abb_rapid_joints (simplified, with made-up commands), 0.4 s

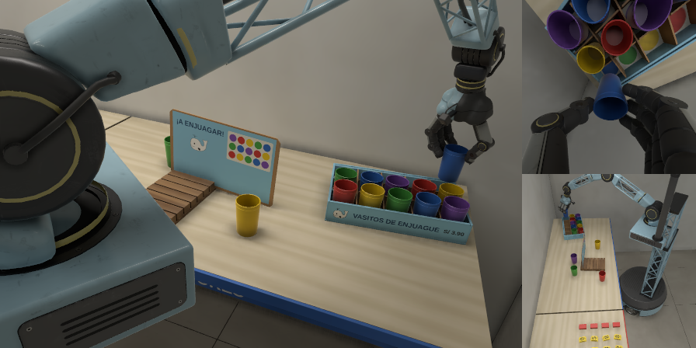R joints 4 63 16 60 -19 45 -77, 1005 56 172, 26 1 -97, -1 100 1, 50, tips 0 -35 176, 30 30 177, 0 38 178, -30 31 177. Torso joints 627. Base. Camera 47 -386 584, 53 70 -49, 82 -58 5
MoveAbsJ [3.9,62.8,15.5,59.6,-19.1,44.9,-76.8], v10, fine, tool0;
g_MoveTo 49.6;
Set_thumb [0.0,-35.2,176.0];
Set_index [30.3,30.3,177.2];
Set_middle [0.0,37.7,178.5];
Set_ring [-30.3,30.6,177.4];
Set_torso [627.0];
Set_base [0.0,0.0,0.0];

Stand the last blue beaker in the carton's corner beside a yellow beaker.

MoveAbsJ [3.6,67.3,14.9,58.7,-19.8,41.2,-76.7], v200, fine, tool0;
g_MoveTo 34.6;
Set_thumb [0.0,-31.3,175.1];
Set_index [30.3,30.9,177.1];
Set_middle [0.0,29.1,177.4];
Set_ring [-30.3,30.8,177.0];
